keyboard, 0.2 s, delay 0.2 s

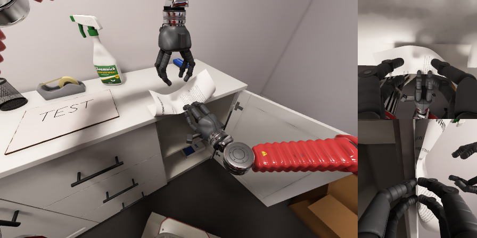R 41 296 361, -48 0 88, 0 -100 0, 0, tips 18 -6 146, 18 7 146, -18 7 146, -18 -6 146. L -12 189 406, 0 100 0, 88 1 48, 47, tips 18 31 147, 18 -32 147, -18 -32 146, -18 32 147. Head 16 44. Camera 1119, 0 70 72, 100 0 0

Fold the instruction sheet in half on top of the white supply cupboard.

L> d26 f19 w8 x11 thumb 0 4 1 index 0 -4 2 middle 0 -5 2 ring 0 4 2
